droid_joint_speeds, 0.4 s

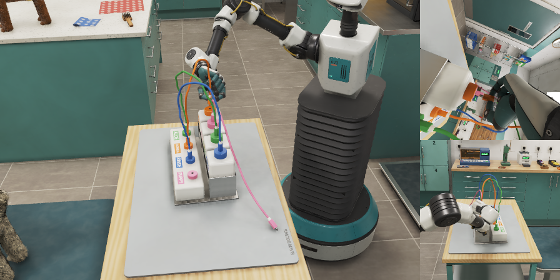R joints -21 133 98 62 47 -27, 657 -293 1053, 93 22 -29, -20 98 9, 0, tips 17 36 105, 19 58 107, 6 44 63, -10 42 56, -22 41 52. Torso joints 186. Base. Camera 1703 376 1741, -70 -44 -57, -52 85 -3

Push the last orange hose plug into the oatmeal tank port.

[-0.03, 0.01, -0.03, -0.02, 0.03, 0.09, 1.00, 0.000, 0.000, 0.000, 0.000, 0.000, 0.000, 0.000, 0.000, 0.000, 0.000, 0.000, 0.000, 0.000, 0.000, 0.000, 0.000, 0.000, 0.000, 0.000]
